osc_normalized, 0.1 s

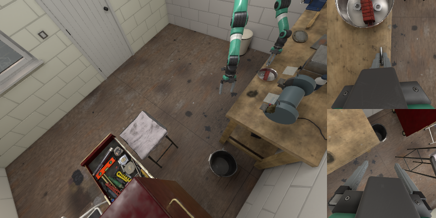R 488 -449 169, 31 -16 -94, -3 -99 16, 80. L 251 89 17, 28 -32 -91, -76 -66 0, 8. Base. Camera 1021 -875 1106, -51 -7 -86, 23 95 -21

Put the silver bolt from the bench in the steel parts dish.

[0.000, 0.000, 0.000, 0.000, 0.000, 0.000, -1.00, 0.000, 0.000, 0.018, -0.008, -0.007, -0.001, 1.00, 0.000, 0.000, 0.000]
